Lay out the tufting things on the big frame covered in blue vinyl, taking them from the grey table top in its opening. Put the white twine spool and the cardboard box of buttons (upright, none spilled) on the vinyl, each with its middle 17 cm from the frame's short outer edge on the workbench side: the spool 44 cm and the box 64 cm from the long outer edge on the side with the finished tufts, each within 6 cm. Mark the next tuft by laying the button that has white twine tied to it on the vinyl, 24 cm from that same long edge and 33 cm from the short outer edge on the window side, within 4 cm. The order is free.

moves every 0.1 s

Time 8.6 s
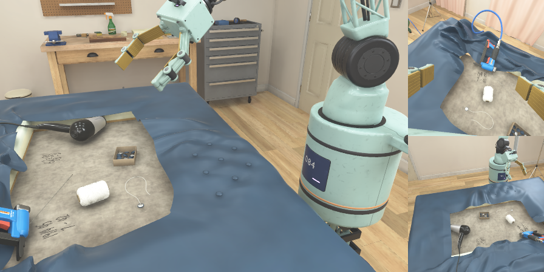C526 R457551443438565456437492578176e566393477

hold
R497505501
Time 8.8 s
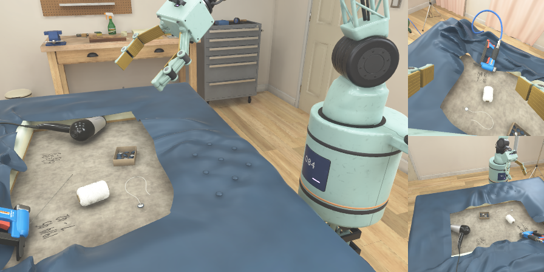C526 R457551443438565456437492578176e566393477

R493513502500500500492
R487524504499501500500
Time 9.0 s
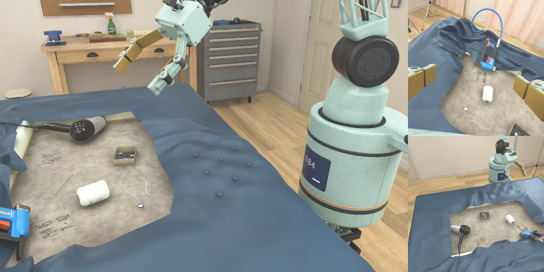C526 R455554443438565456437492578168e563394478

R482533505498501501486
R477541506498501501500
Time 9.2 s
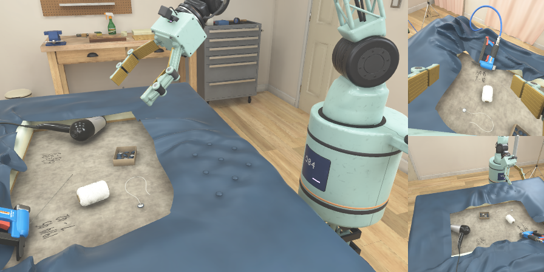C526 R450562445437564456438493578154e552398479

R475545507498501501500
R476545507498502501485
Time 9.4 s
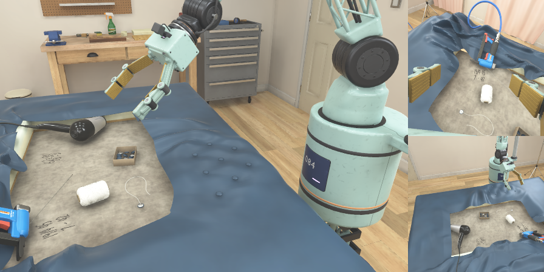C526 R446570446437564455438494578154e538405481

R475546507498502501500
R474547507498502501479
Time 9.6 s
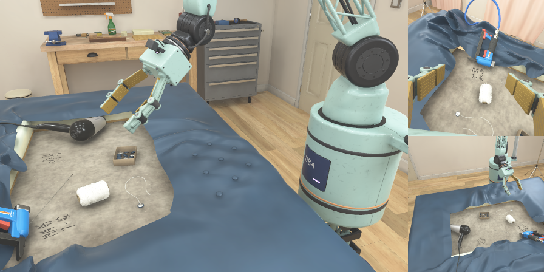C526 R439582448436562454439496579136e525413483

R474547508498502501500
R474547508498502501479
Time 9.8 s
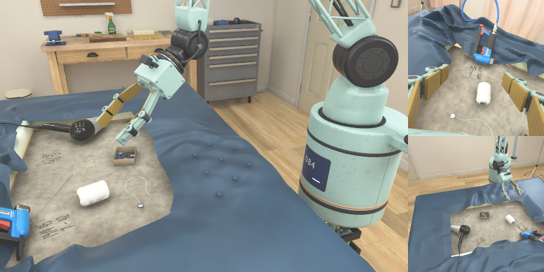C526 R435590449436561454440496580124e513422486

R474548507498502501500
R475547507498502501481
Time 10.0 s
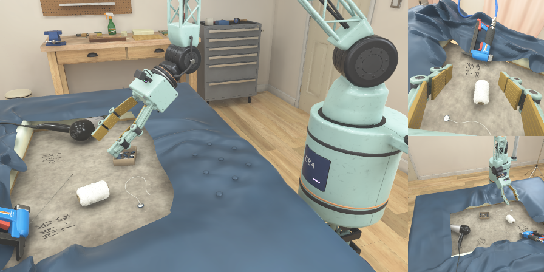C526 R428603451435560453440498580106e501432488

R476547507498503501500
R477546507498503502500
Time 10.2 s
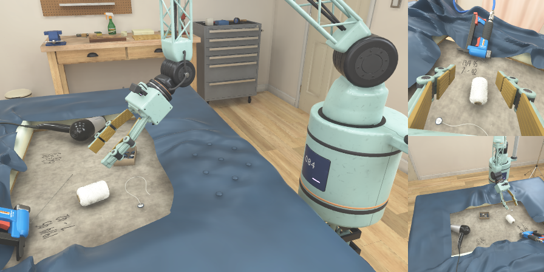C526 R423613453434559453442499581097e492443490

R479543505
R484536504499502501500
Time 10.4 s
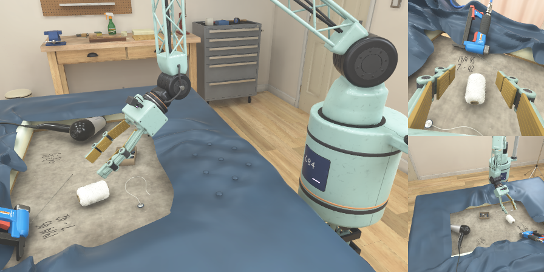C526 R419622454433558453442500582097e484453492

R491526502
R496516502
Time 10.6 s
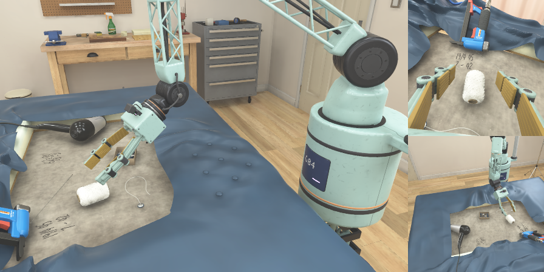C526 R418627454433557453443500582097e480460493

R498506500500501500500
R499500500
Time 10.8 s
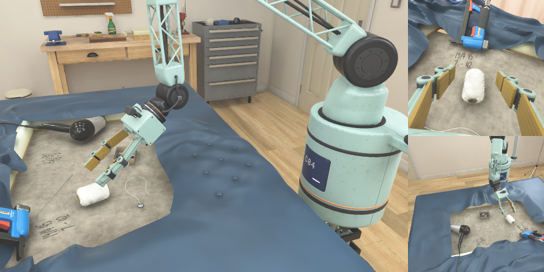C526 R417628455433557453443500582097e479462494

hold
hold
R497506498
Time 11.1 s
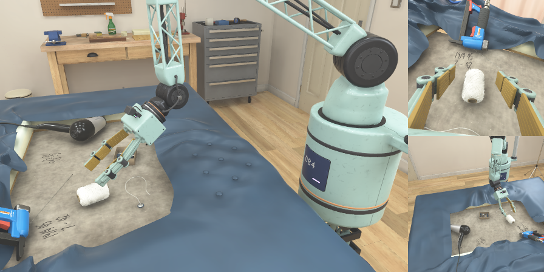C526 R417628455433557453443500582097e479462493

R495513496
R493522495
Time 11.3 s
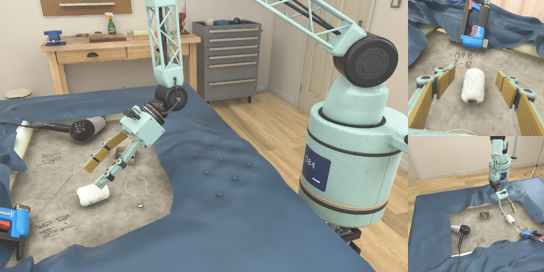C526 R416631454433557453443500582097e477464493

R493525495500499500500
R494526496
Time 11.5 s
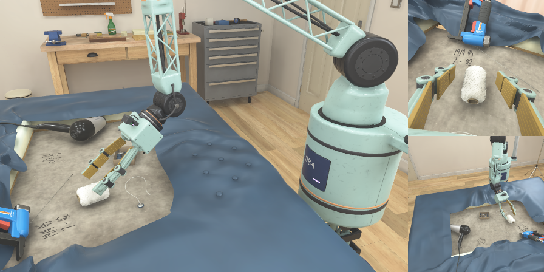C526 R415635453433557453443500582097e474470492

R496523498
R499518499
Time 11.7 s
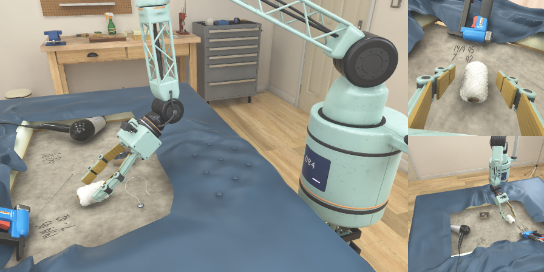C526 R413641452433557452442501582097e471475492

R499514500
R500507500
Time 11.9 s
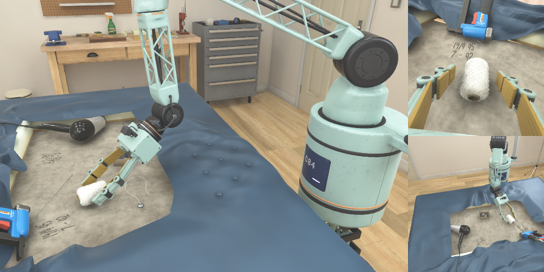C526 R413645452433557452442500582097e470478492

hold
hold
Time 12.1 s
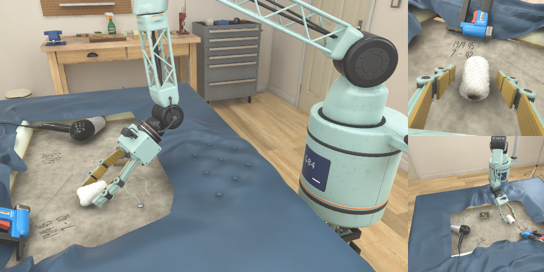C526 R413645452433557453442500582097e469479492

R500500500500500500460
R500501500500500500460
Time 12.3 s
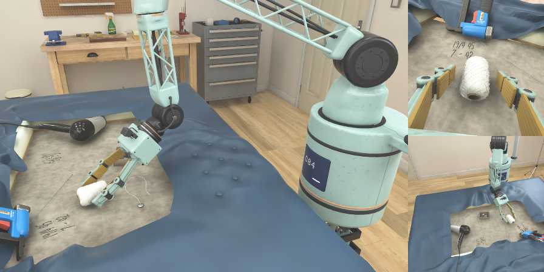C526 R413645452433557453442500582097e469479492

R500500500500500500460
R500500500500500500462
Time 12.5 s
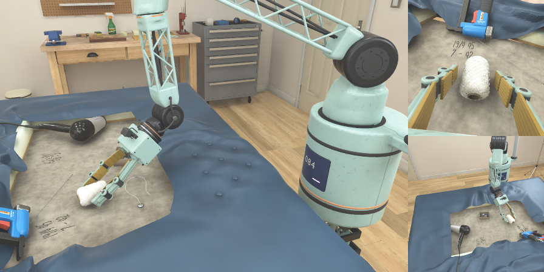C526 R413645452433557453442500582086e469479492

hold
hold
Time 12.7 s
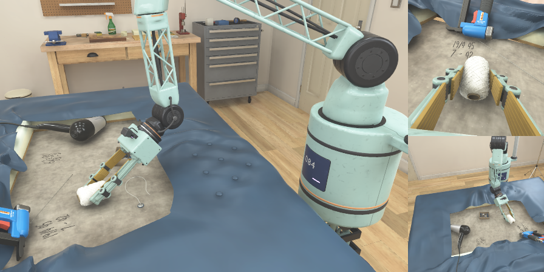C526 R413645452433557453442500582059e469479492

hold
hold
R500500500500500500495
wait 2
R500492500
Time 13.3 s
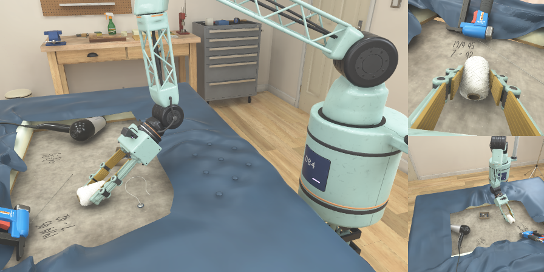C526 R413645452433557453442500582059e469479492

R500483500
R500472500
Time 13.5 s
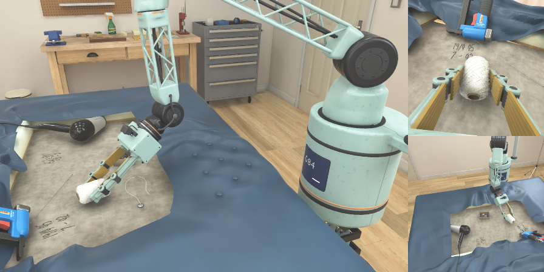C526 R413642452433557453442500582059e471475492

R500464500
R500456500
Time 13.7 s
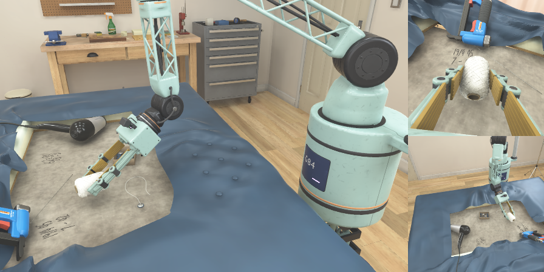C526 R413637452433557453443500582059e475468491

R500452500
R500455500
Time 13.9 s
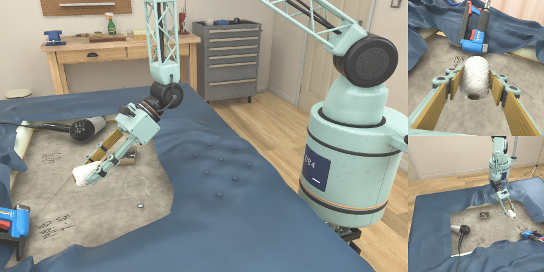C526 R413624452433557453443500582059e481458490

R500461500
R500471500
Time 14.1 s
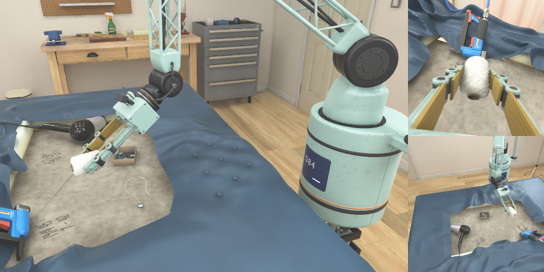C526 R413617452433558453443500582059e486450490

R500481500
R499490500
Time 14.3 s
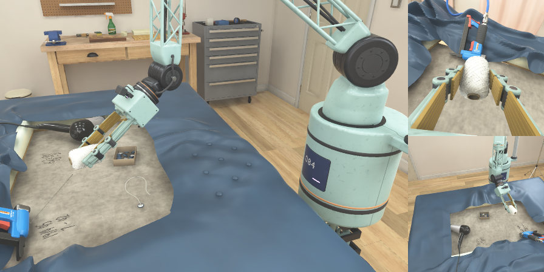C526 R413611452433558453443500582059e490446490

hold
hold
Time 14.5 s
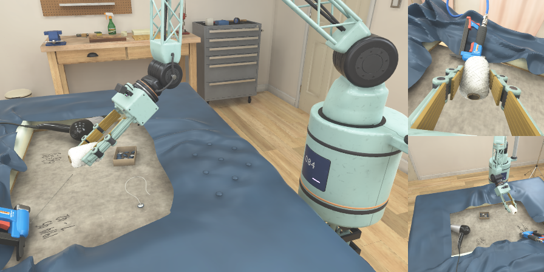C526 R413610452433558453442500582059e490445490

hold
hold
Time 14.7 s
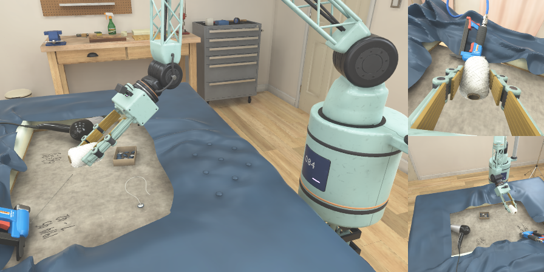C526 R413610452433557453442500582059e490446490

B500497500
B500490500
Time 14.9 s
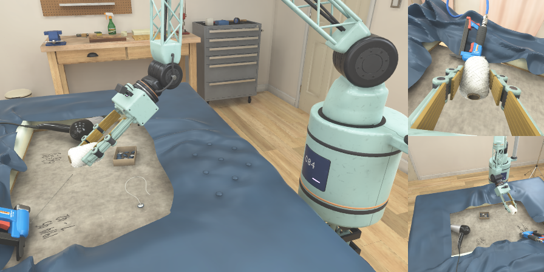C526 R413610452433557453442500582059e490446490

B500483500
B500476500
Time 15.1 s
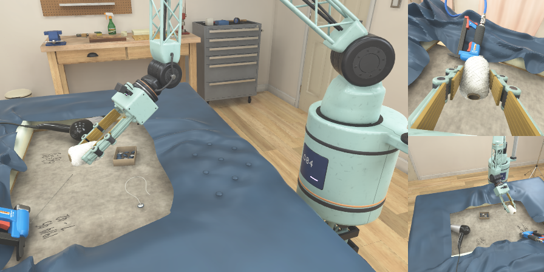C526 R412610455433557453443500582059e489445493

B500469500
B499463500
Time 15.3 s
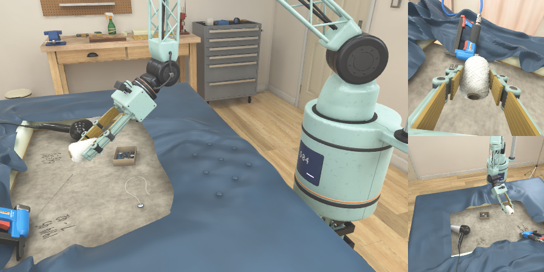C526 R410610461433557453443500582059e487445499

B499457500
B500452500
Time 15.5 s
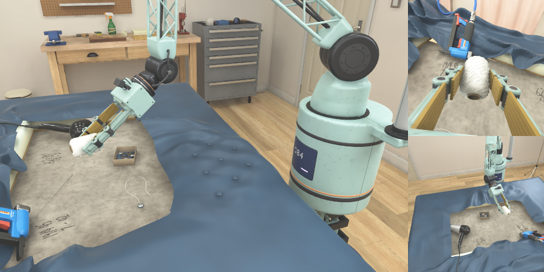C526 R407610470433557453442500582059e484446508

B500447500
B499443500
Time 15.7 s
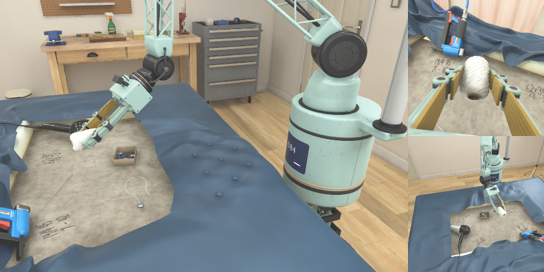C526 R405610478433557453442500582059e480446519

B499439500
B500436500
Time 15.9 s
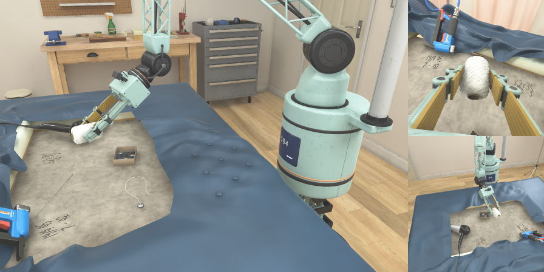C526 R401610490433557453442500582059e477446531

B500434500
B499432500
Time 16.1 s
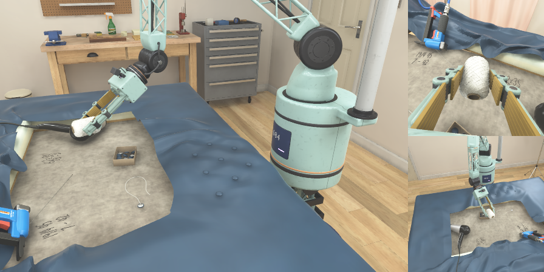C526 R396610503433557453442500582059e472446545

B499431500
B500431500
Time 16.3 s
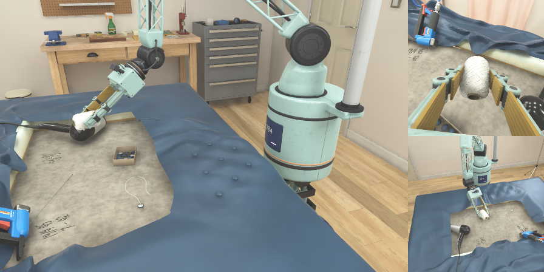C526 R391610521433557453442500582059e468446559

B500432500
B499433500
